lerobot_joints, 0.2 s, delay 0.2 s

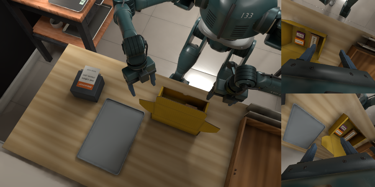R joints 97 33 -73 77 -84 96 -15, 554 -149 210, 13 23 -96, -88 48 0, 78. L joints 93 39 -75 108 99 -100 -93, 423 126 158, 2 -10 -99, -28 95 -10, 78. Torso joints 348. Base. Camera 881 61 1014, -34 -23 -91, -52 85 -2
{"right_j1.pos": 97.1, "right_j2.pos": 33.1, "right_j3.pos": -73.5, "right_j4.pos": 77.4, "right_j5.pos": -84.2, "right_j6.pos": 96.3, "right_j7.pos": -14.8, "right_grip.pos": 71, "left_j1.pos": 93.0, "left_j2.pos": 39.4, "left_j3.pos": -74.6, "left_j4.pos": 107.7, "left_j5.pos": 98.8, "left_j6.pos": -100.0, "left_j7.pos": -93.5, "left_grip.pos": 71, "t1.pos": 347.7, "forward.pos": 0.0, "left.pos": 0.0, "turn_left.pos": 0.0}

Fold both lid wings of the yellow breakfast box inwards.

{"right_j1.pos": 98.3, "right_j2.pos": 29.6, "right_j3.pos": -70.9, "right_j4.pos": 61.5, "right_j5.pos": -75.7, "right_j6.pos": 99.2, "right_j7.pos": -12.7, "right_grip.pos": 71, "left_j1.pos": 92.0, "left_j2.pos": 42.6, "left_j3.pos": -71.3, "left_j4.pos": 100.8, "left_j5.pos": 100.5, "left_j6.pos": -95.0, "left_j7.pos": -115.5, "left_grip.pos": 71, "t1.pos": 349.2, "forward.pos": 0.0, "left.pos": 0.0, "turn_left.pos": 0.0}
